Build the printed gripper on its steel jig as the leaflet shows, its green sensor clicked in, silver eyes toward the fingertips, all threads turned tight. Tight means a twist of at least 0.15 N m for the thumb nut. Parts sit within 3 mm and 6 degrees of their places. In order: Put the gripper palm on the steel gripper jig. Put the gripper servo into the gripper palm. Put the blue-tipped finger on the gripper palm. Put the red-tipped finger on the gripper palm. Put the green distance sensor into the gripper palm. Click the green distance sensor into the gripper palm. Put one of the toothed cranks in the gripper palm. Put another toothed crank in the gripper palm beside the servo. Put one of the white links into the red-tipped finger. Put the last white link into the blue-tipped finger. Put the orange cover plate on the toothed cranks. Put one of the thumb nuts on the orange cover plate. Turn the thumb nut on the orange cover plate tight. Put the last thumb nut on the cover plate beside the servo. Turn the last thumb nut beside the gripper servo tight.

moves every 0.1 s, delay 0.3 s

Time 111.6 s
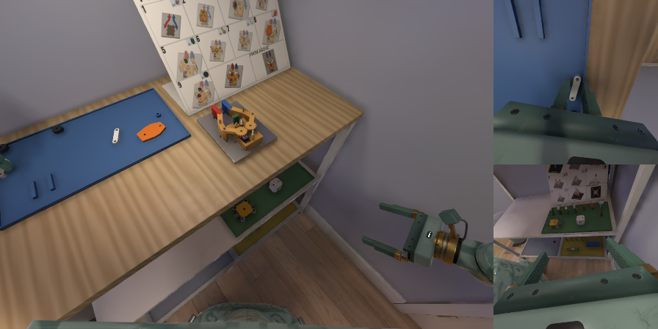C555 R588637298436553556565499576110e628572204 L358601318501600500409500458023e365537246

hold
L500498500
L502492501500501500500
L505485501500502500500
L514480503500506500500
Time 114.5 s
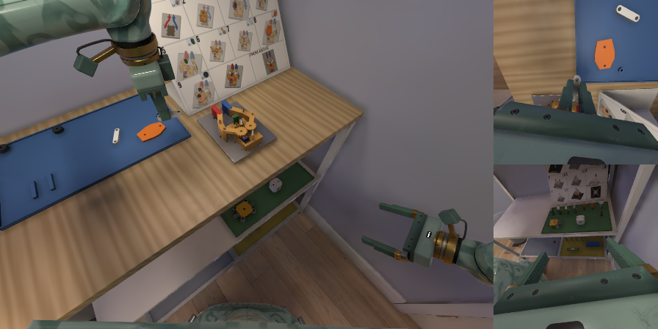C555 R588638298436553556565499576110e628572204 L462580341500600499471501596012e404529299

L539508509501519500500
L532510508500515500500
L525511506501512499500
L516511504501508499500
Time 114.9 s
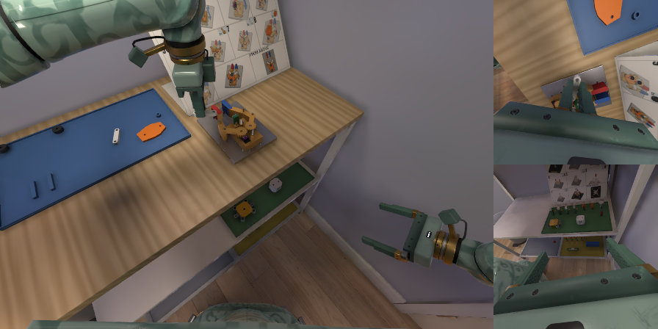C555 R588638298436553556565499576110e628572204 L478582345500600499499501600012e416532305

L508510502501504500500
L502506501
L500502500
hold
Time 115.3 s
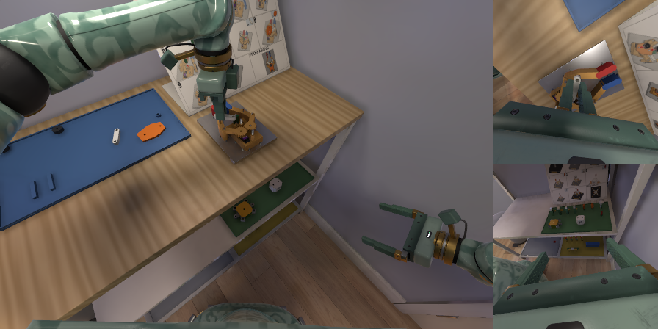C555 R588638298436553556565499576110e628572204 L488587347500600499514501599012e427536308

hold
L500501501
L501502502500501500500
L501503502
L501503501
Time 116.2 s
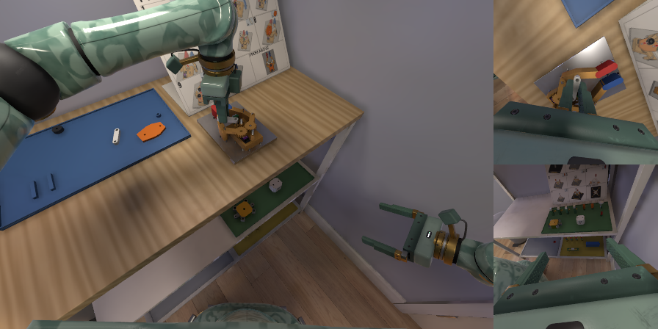C555 R588638298436553556565499576110e628572204 L489590348500600499516501599012e429538308

L500505499
L500506499
hold
L500501500
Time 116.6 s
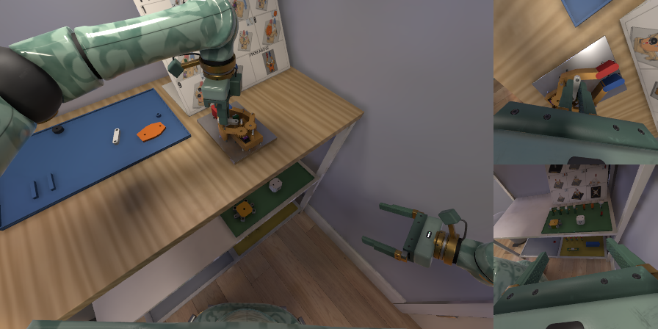C555 R588638298436553556565499576110e628572204 L489592348500600500516500599012e429539308

hold
hold
L499500500500500500510
L499500500500500500503
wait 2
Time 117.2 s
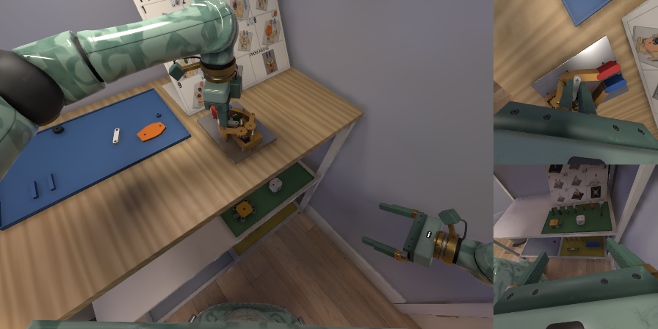C555 R588638298436553556565499576110e628572205 L489593348500600500516500599012e429540308

L499495499
L496488499500502501500
L487483500501506504508
L476484500502511507500
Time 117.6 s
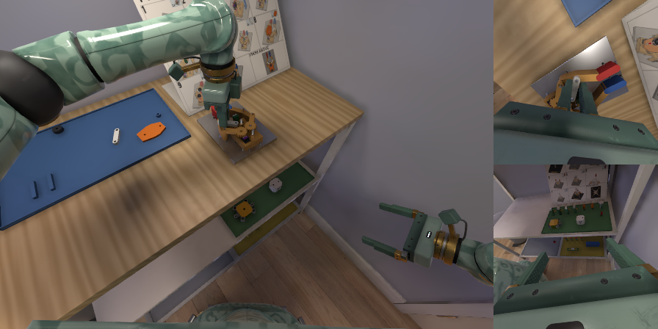C555 R588638298436553556565499576110e628572204 L489593348500600500516500599015e428540308

L465487500503515510500
L457492500503519512500
L453495500505521513500
L451498500506522513500
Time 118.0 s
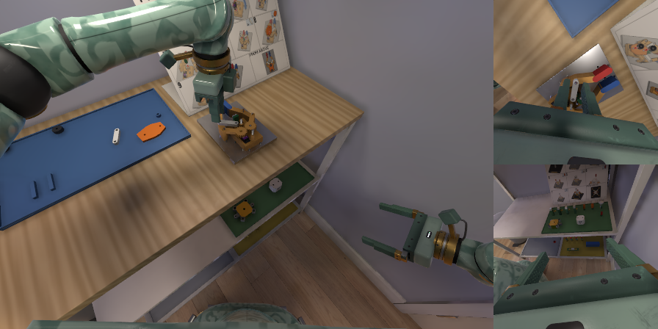C555 R588638298436553556565499576110e628572204 L483588348495600502524500597023e426537308

L451501499507522513500
L452503499508522512500
L452504500509522511500
L452506500510521510500
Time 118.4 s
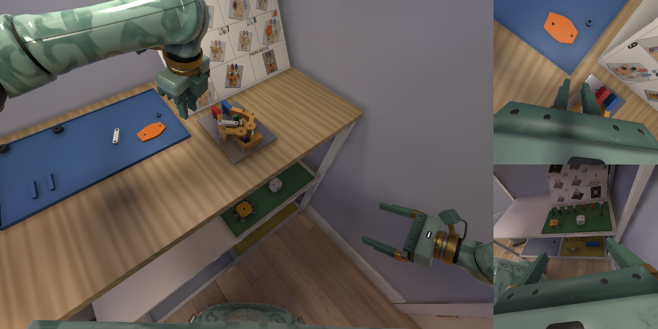C555 R588638298436553556565499576110e628572204 L464585349479597513552499586023e413535304

L452507500511521509500
L453508500511521509500
L456509500511519507500
L458510500511518506500
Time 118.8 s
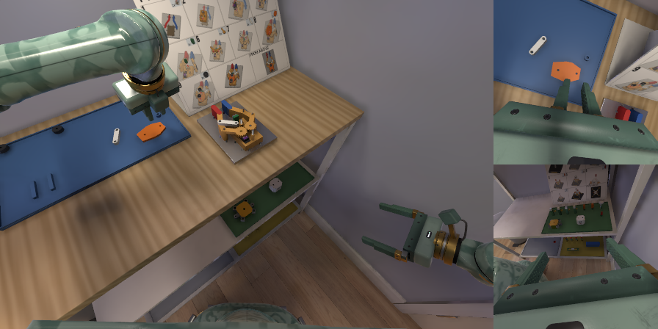C555 R588638298436553556565499576110e628572204 L444587349472590534576499565023e396541295

L463510500510517505500
L470510500508514504500
L479510500506510502500
L487510500504507501500
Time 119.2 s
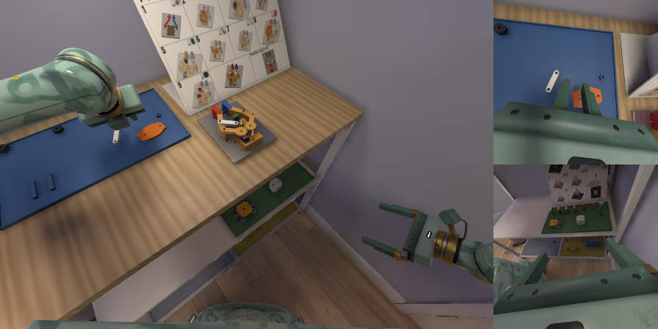C555 R588638298436553556565499576110e628572204 L425591349476580555591499540023e379548277

L493507499503504501500
L497503499
hold
hold
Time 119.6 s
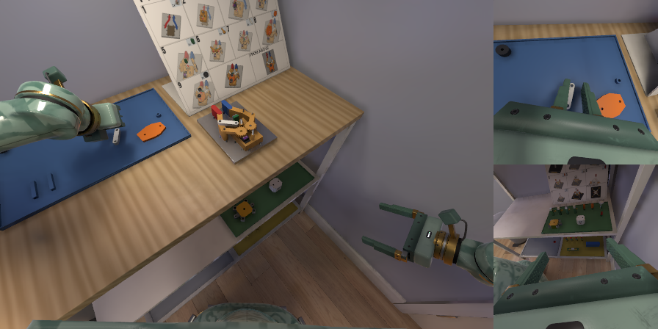C555 R588638298436553556565499576110e628572204 L416596350483574565597500525023e372549264

L499505500
L499510500500500499500
L500511500
L500509500
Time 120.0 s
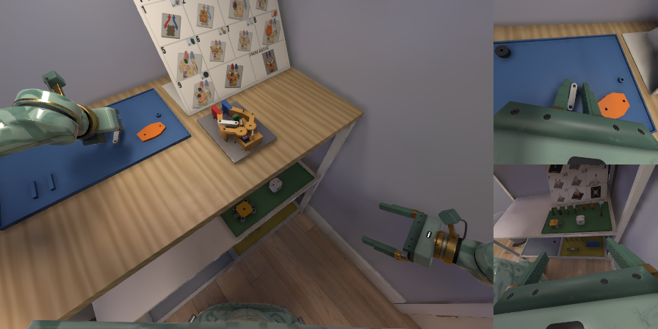C555 R588638298436553556565499576110e628572204 L415597349483573567597500524023e371549263

L500505500
L500501499500500500477
hold
hold
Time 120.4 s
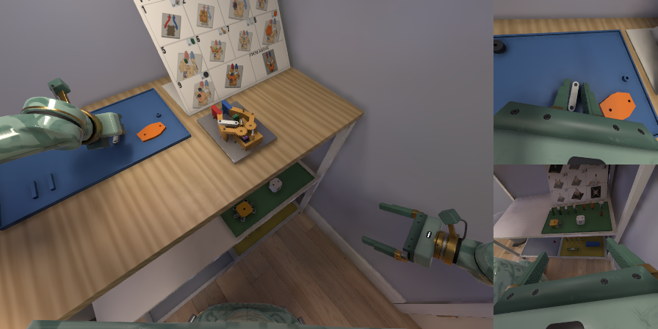C555 R588638298436553556565499576110e628572204 L415601350484573567597499524023e372550263

L500500500
L501498500
L504491500
L509484501500501500500
L521479503500503500500
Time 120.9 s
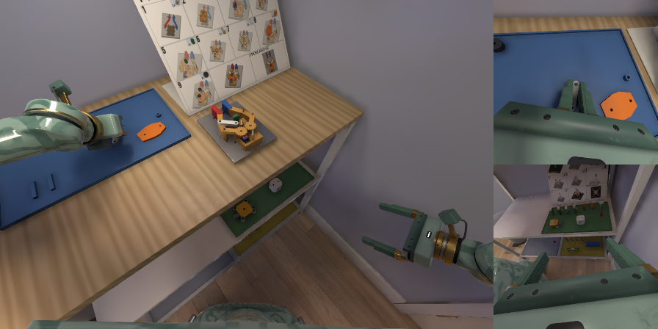C555 R588638298436553556565499576110e628572204 L415601349484573567597499524012e372550263

L535478504500504500500
L548479506500505500500
L557481508500507500500
L562484508500508500500
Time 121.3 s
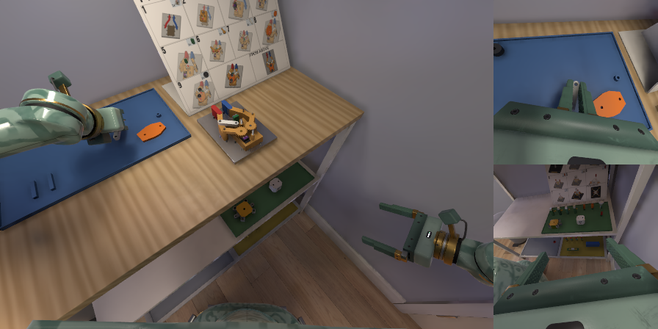C555 R588638298436553556565499576110e628572205 L421594350486573567598499521012e374550268

L563487508500508500500
L564489508500508500500
L564491508500508500500
L564493507501508500500
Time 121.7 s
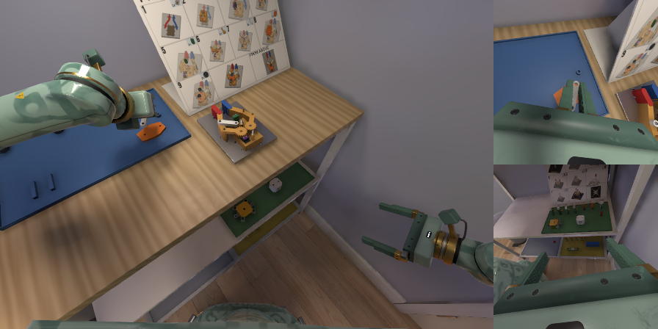C555 R588638298436553556565499576110e628572204 L442588353492573568599500513012e383552280

L563495507501508500500
L561497507500508500500
L556499507500508500500
L548501506501507499500
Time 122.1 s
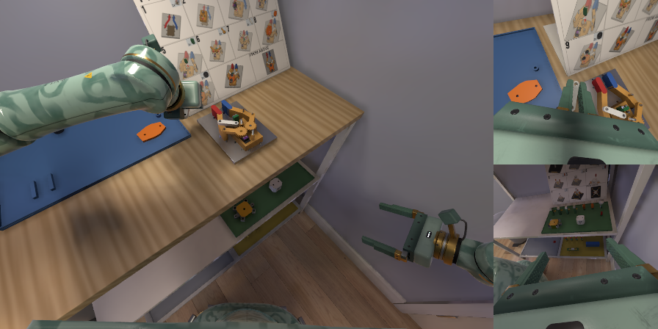C555 R588638298436553556565499576110e628572204 L469584356499573568600500501012e401553296

L538503504501506499500
L526506502
L515507502500502500500
L507505501
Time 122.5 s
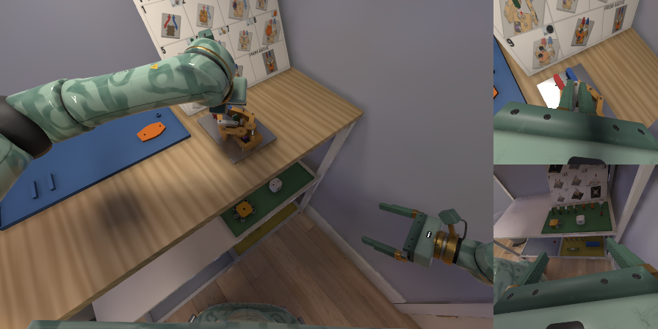C555 R588638298436553556565499576110e628572204 L493584359506573568600501490012e419553304

hold
hold
hold
hold
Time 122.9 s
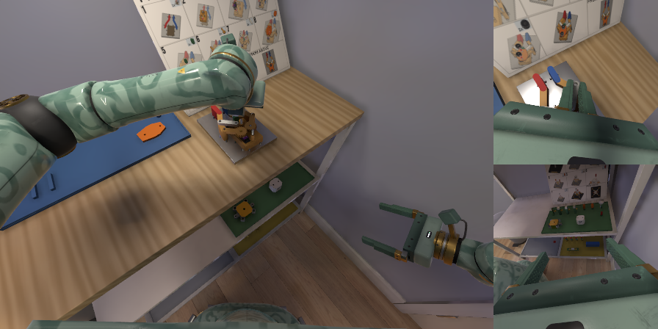C555 R588638298436553556565499576110e628572204 L501586360509573568599500487012e426555306

L500505499
L500510498501501499500
L500509498
L500506499
L500504499
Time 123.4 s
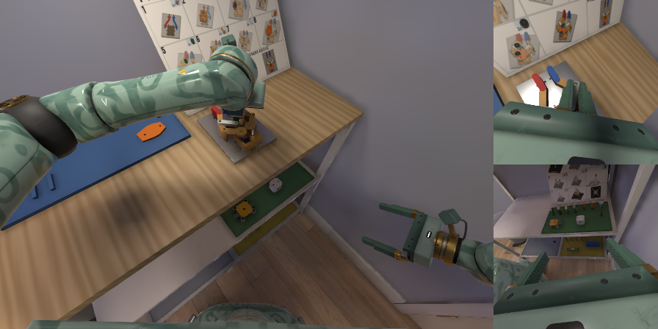C555 R588638298436553556565499576110e628572205 L501588360509573568599500487012e426556305

L500504499
L500505500
L500506500
L500504499
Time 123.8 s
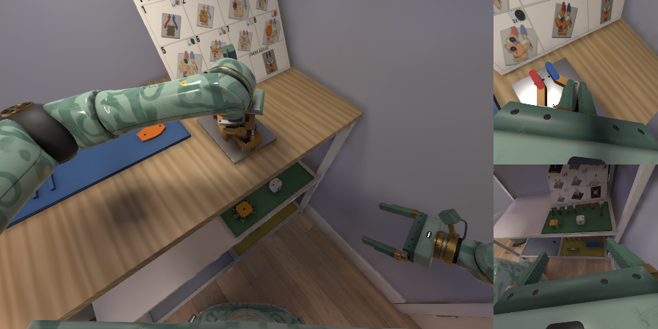C555 R588638298436553556565499576110e628572204 L501590360510572568599500486012e425557305

hold
hold
hold
L500500500500500500510
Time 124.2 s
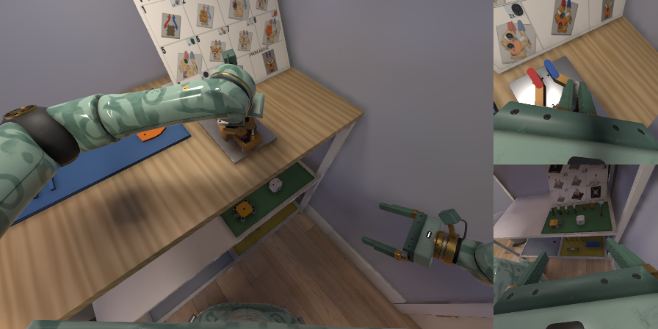C555 R588638298436553556565499576110e628572204 L501592360510572568599499486012e425558304

L500500500500500500503
hold
hold
L499494499500499500500
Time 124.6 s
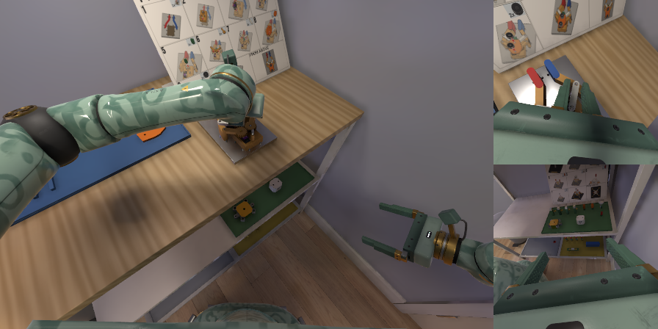C555 R588638298436553556565499576110e628572204 L501593359510572568599499486014e425559304

L498487499499498500500
L494482499498493500500
L487483498496484500500
L480487497493476500540
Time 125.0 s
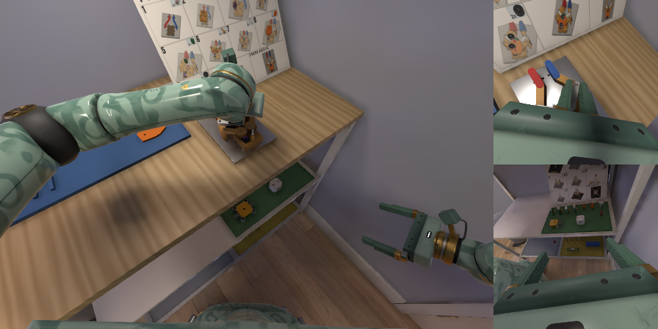C555 R588638298436553556565499576110e628572204 L501590359509573568599499487015e425557305

L474491496491471499540e512480507
L471494495490468498540
L470497495490466497510
L470500495490466496500
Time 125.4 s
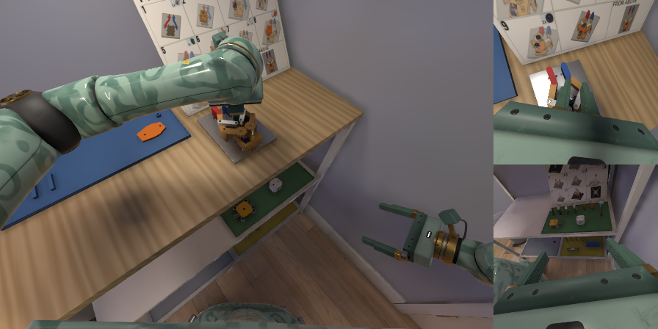C555 R588638298436553556565499576110e628572204 L494585359493577563599499512035e428553306

L470501495491466495500
L470502495491466494500
L471503495492466493500
L471504495494467492500
